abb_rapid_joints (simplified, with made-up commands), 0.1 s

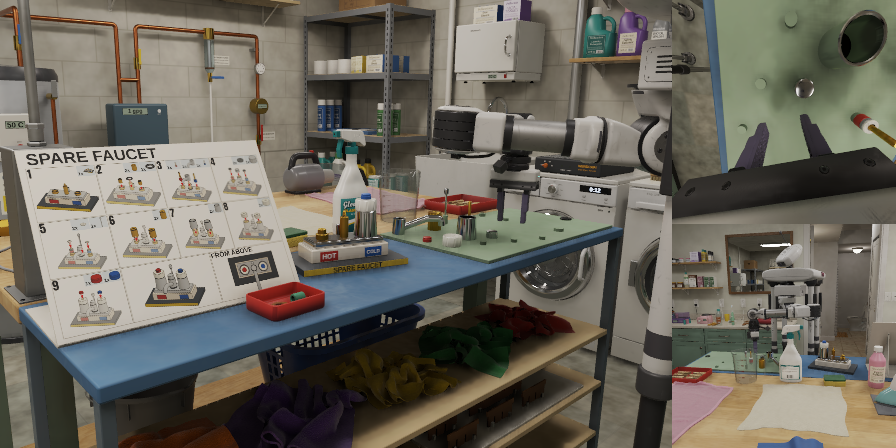R joints -48 93 90 123 87 89 -12, 638 -88 918, 0 1 -100, 88 47 1, 45. Torso joints 649. Base. Camera -339 1082 1208, 82 -54 -21, -55 -84 1
MoveAbsJ [-48.4,93.1,89.7,122.5,87.4,89.3,-12.1], v10, fine, tool0;
g_MoveTo 44.7;
Set_torso [649.1];
Set_base [0.0,0.0,0.0];

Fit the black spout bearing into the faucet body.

MoveAbsJ [-39.8,92.3,89.8,117.9,88.0,89.1,-17.1], v400, fine, tool0;
Set_torso [650.2];
Set_base [-0.1,0.0,0.0];
